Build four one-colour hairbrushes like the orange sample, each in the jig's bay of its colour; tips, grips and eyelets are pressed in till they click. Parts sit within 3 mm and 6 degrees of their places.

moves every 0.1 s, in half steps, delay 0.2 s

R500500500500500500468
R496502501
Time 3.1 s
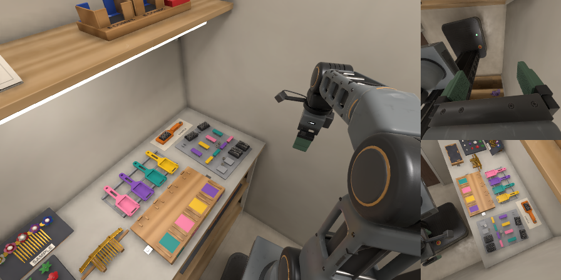C547 R572617358500600499545501589094e555549277

R490504502
R470514506
R446526511500502500500
R425536516
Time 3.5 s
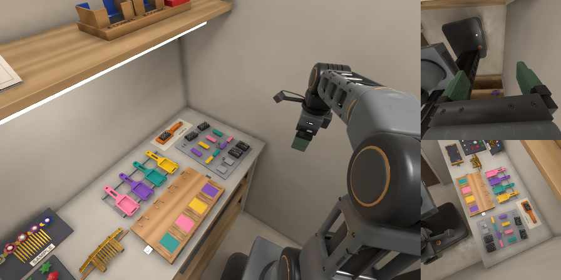C547 R570618358500600499545501589087e555549277

R409542520500504500500
R402544523
R402546523501504502500
R401546521
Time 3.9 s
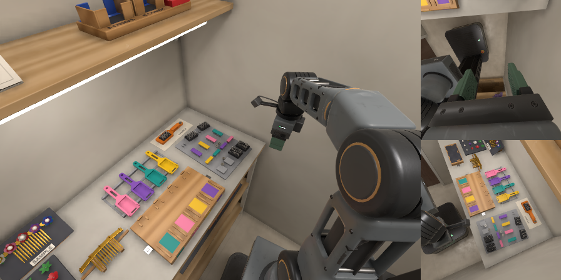C547 R554626362501600499547501588062e554550281

R401546521501504502500
R400546523
R402546523501502502500
R404546522501504502500
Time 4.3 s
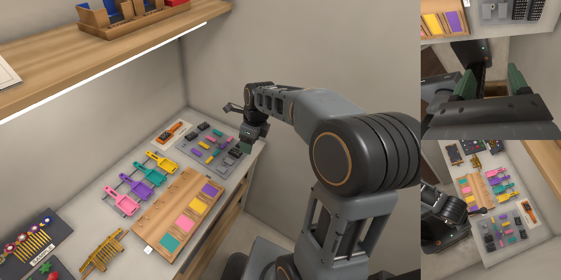C547 R532636367500600499549501587062e549552289

R404546522
R402544523501504502500
R399546521
R402546523500504500500
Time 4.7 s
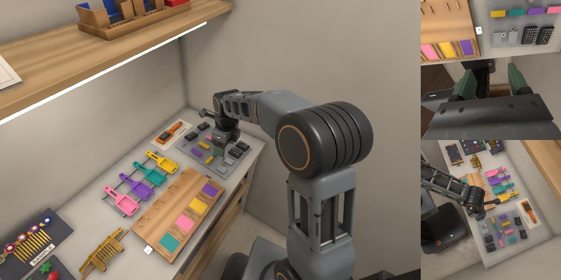C547 R512646371500600499551501586062e541557300

R402546523
R402546523503502501500
R402546523503504501500
R402546523501504502500
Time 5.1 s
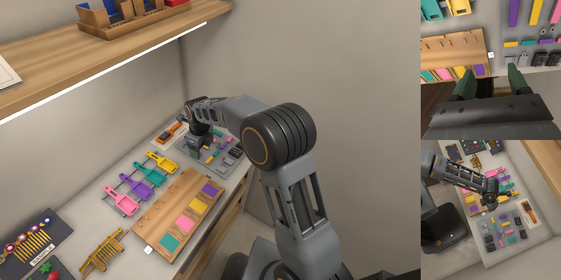C547 R490656376501600499553500585062e529565310

R402546523
R404548522501502502500
R408550521501504502500
R419554518
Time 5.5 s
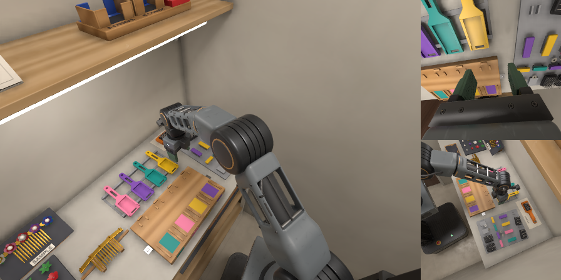C547 R469666380501600499555500584062e517579318

R440556515
R465550510
R485540505
R497526503
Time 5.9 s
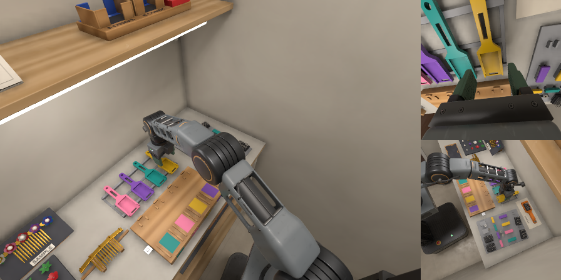C547 R454677383500600500556500583062e506597323

R501516502500502500500
R501506502
hold
hold
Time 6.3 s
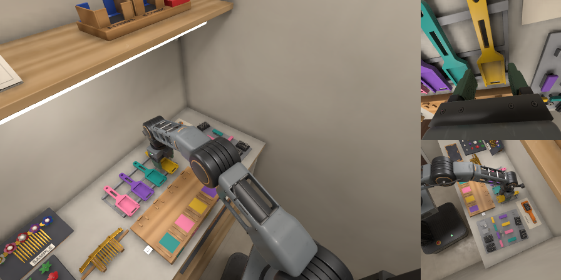C547 R453683384500600499557500582062e505602324

R500502500
R500504500
R501510502
R501516502
R503518501
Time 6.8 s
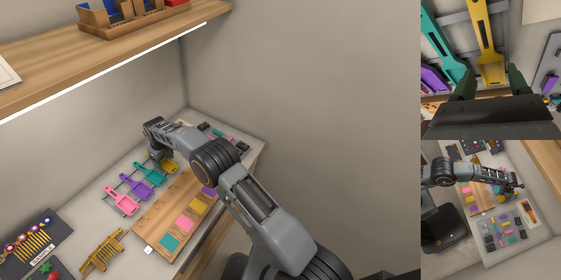C547 R453683384500600500557500582062e504603324

R503516501
R500512500
R500508500
hold
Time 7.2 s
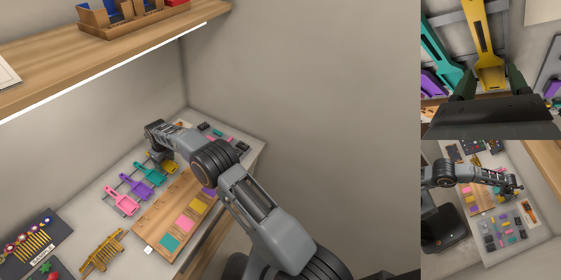C547 R453687384500600500557500582062e504605325

hold
R500500500502500499460
R500500500502500499460
R500498500500500500460
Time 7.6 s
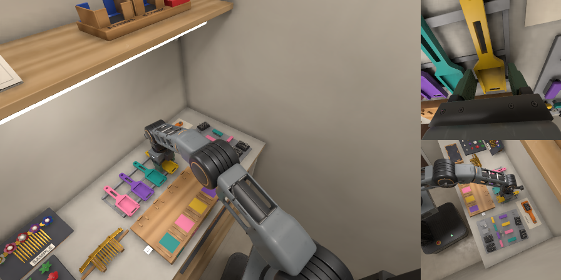C547 R453688384500600500557500582062e504605325

hold
R500500500500500500460
R500500500500500500490
R500500500500500500490
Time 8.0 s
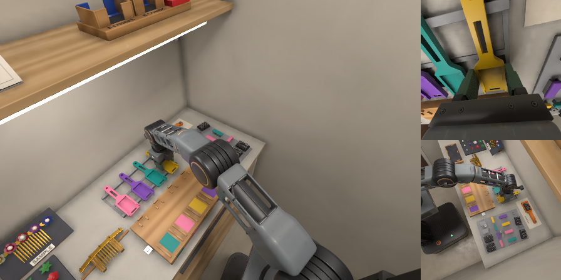C547 R453687384500600500557500582051e504605325

R500500500500500500490
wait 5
R500490500
R500476500
R504454494
R511440483
R527448463
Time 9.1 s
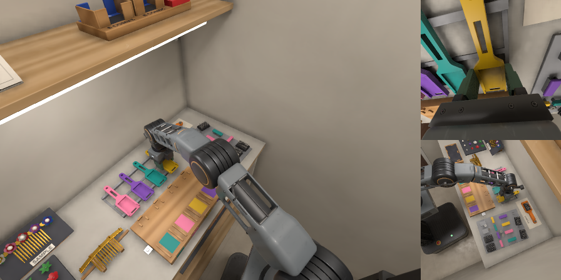C547 R453685384500600500557500582051e504604324

R543468442
R556486425
R559494417
R562500412
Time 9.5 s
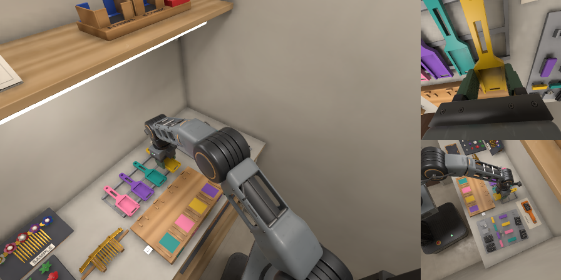C547 R459675377500600500557500582051e509588319

R564502411
R564502413
R562500414
R558502420
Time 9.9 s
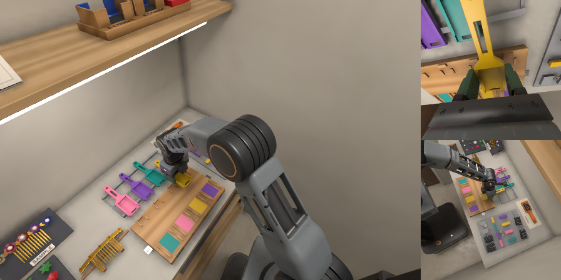C547 R472675358500600501557499582051e516571309

R550506431
R534514452
R520518472
R509520488
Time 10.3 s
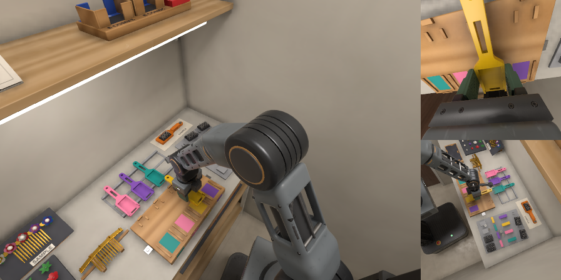C547 R484675341500600501557499582051e523562300

R503518497
R500512500
R499506503
hold
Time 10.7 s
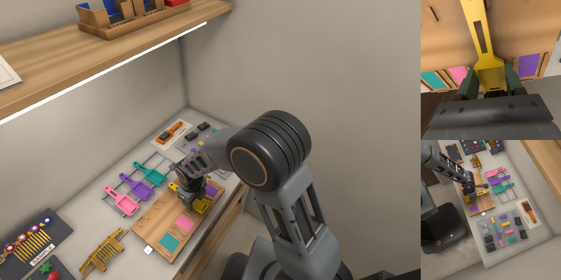C547 R487679337500600500557500582051e523562300

R500502500
hold
hold
hold
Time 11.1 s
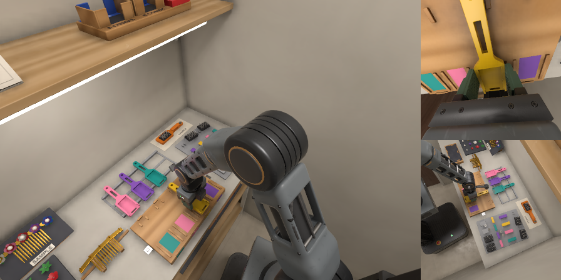C547 R487680338500600500557500582051e522563300

R500498500502500499500
R503500501503500497500
R503506501503500497500
R502510499503502497500
R502510499503500497500
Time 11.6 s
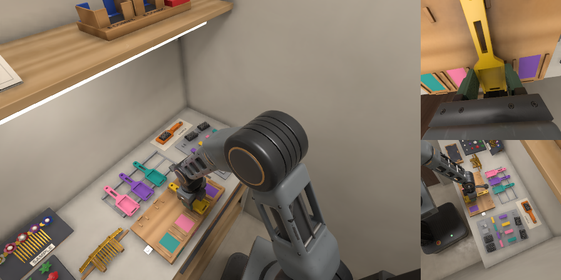C547 R487680338501600501557498582051e522563300

R502508499
R497506499
R495504498498500501500
R497504499497500503500
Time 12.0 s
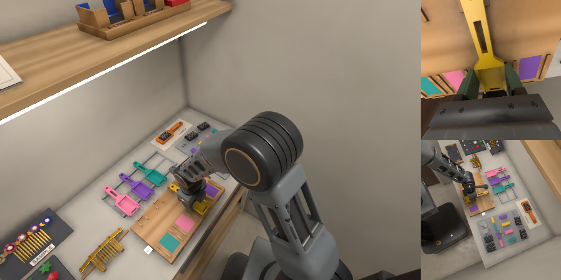C547 R488682338503600503557495582051e521563300

R500504500498500505500
R500506500497500503500
R500506500497500503500
hold
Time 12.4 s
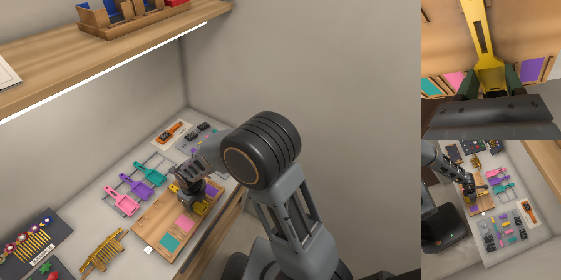C547 R487683338502600502557498582051e521564301

hold
R500500500
hold
R500500500500500500510
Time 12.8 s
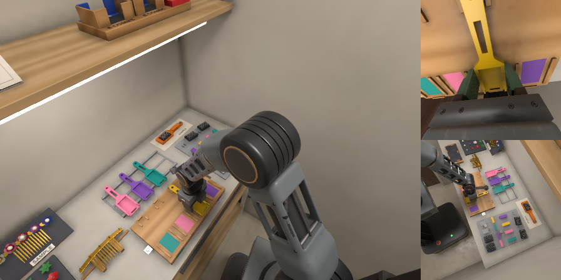C547 R487684338500600500557500582051e521564302

R500500500500500500509
hold
hold
hold
hold
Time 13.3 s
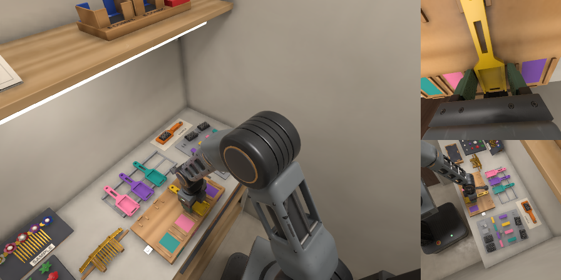C547 R487684338500600500557500582060e521564302

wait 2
R499490503500500500503
R492478507
R474466518
R456464531
R435478545
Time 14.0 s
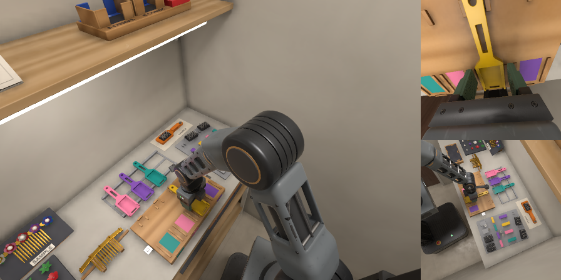C547 R486680339500600500557500582060e521564301

R422492554
R414500561
R414500561
R412500562
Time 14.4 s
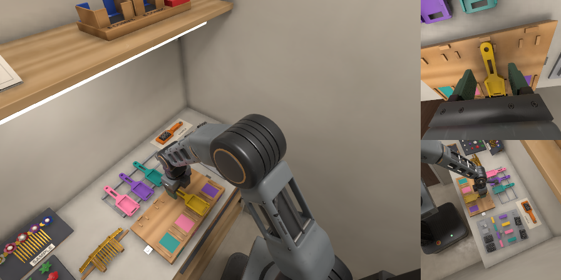C547 R471676349501600500557500582063e517568304

R414500561
R420506556
R427512552501500502500
R447522536
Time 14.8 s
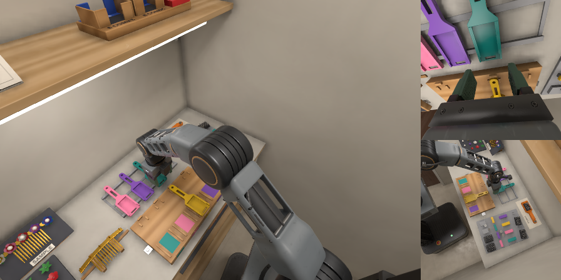C547 R453676362501600500557500582063e507581311

R468528522
R486522509
R495514504
hold
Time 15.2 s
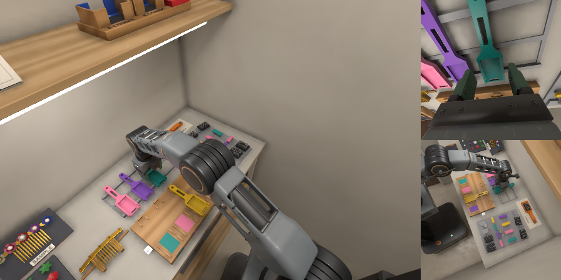C547 R443681369500600500557500582063e500596316

hold
hold
R500502500
R500506500
R501512502
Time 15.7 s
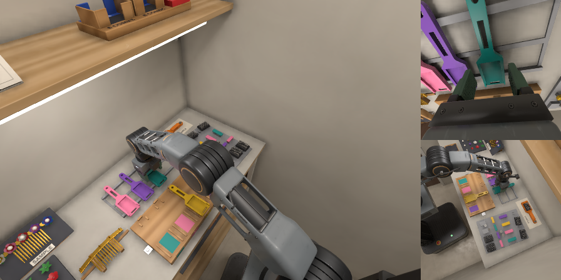C547 R442682369500600500557500582063e500598317

R503516501
R502518499
R500518500
R500514500
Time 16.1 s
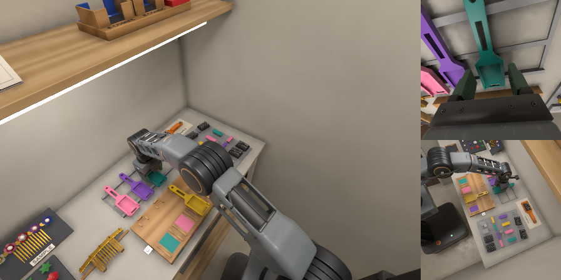C547 R443685369500600500557500582063e499599317

hold
R500502500
hold
R500500500500500500460
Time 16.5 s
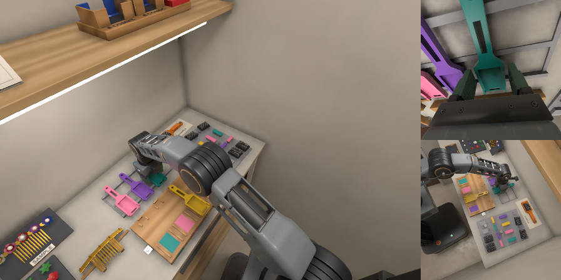C547 R443687369500600500557500582063e499600318

R502500499500500500460
R500500500500500500460
hold
R500500500500500500460
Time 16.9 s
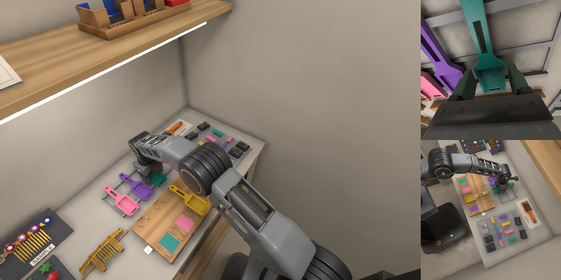C547 R443688369500600500557500582061e499600318

R500500500500500500490
R500500500500500500490
R500500500500500500490
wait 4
R500490500
R501476497
R502454493
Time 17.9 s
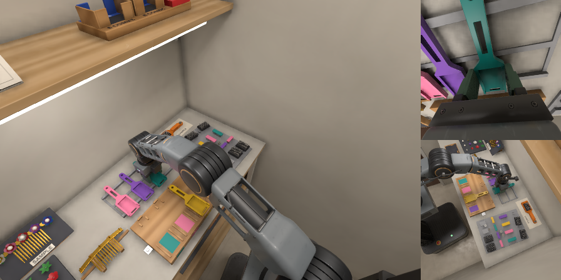C547 R443687369500600500557500582051e499600318

R505438485
R514446461
R522464437
R530484417
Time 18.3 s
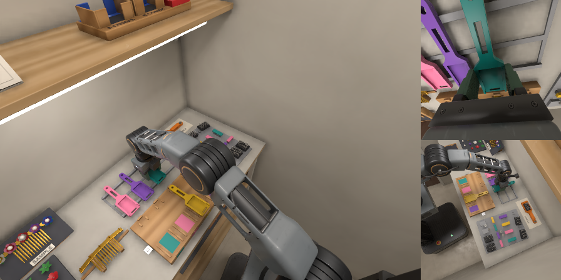C547 R443679368500600500557500582051e501594315

R534494405
R534500400
R534500399
R535500398
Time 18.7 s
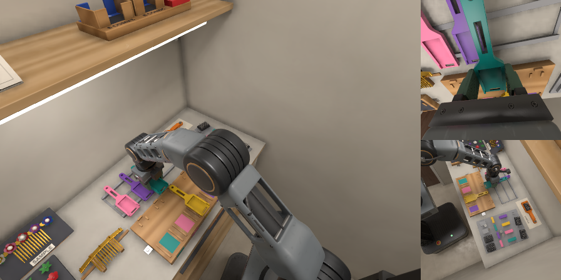C547 R449674351500600501557500582051e505578306

R536500400
R534500400
R534500400
R531502410
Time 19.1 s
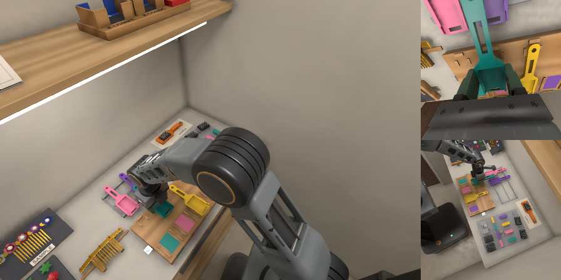C547 R457674329500600501557499582051e510567295

R527508422
R519514446
R511518471
R503520490
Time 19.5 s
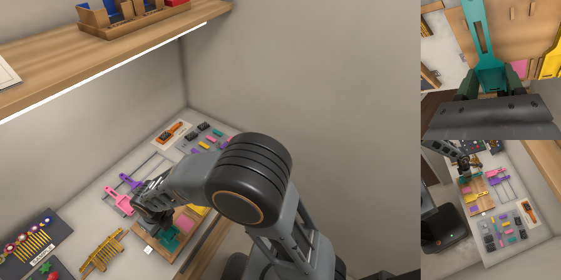C547 R464675310500600501557499582051e515561285

R499520498498500501500
R500514500
R500506500
R500502500
